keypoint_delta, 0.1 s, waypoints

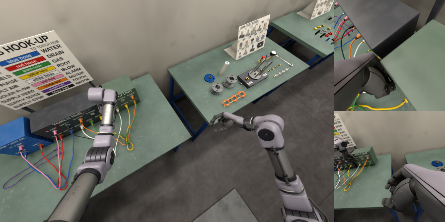R 243 595 198, -63 72 -29, -27 15 95, 23, tips 15 28 125, 22 66 125, 5 66 125, -11 40 66, -27 38 59. L -372 739 396, 39 85 34, 82 -50 28, 6, tips 15 -36 124, 21 -58 126, 5 -55 125, -12 -43 55, -28 -40 51. Base. Head 0 64. Camera 873, 0 90 44, 100 0 0

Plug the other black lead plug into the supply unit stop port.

R498499502502500497500502506t500500500i500500500m500501500r500500500l500500500 L497503501497504495507498499t500501500i500499500m500499500r500502501l501501502 B500499500 E504500
